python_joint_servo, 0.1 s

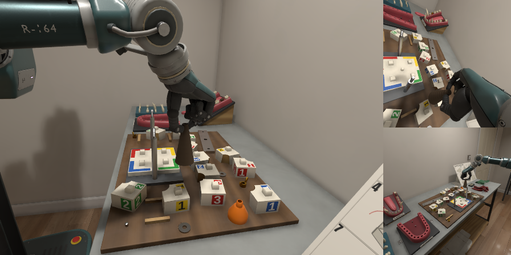R joints 84 85 -77 93 105 -63 -27, 511 -412 998, 1 -1 -100, 85 53 0, 5, tips 18 32 107, 19 59 108, 6 45 63, -10 42 56, -22 42 51. Torso joints 658. Camera 378 -785 1151, 34 88 -34, 94 -35 5
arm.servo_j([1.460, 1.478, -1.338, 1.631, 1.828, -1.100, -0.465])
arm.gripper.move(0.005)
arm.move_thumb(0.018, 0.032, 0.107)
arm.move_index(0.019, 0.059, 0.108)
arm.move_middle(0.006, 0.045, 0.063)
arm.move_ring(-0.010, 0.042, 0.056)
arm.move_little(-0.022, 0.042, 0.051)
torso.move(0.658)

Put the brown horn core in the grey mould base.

arm.servo_j([1.489, 1.469, -1.292, 1.759, 1.809, -1.155, -0.349])
arm.gripper.move(0.000)
arm.move_thumb(0.019, 0.043, 0.101)
arm.move_index(0.020, 0.048, 0.102)
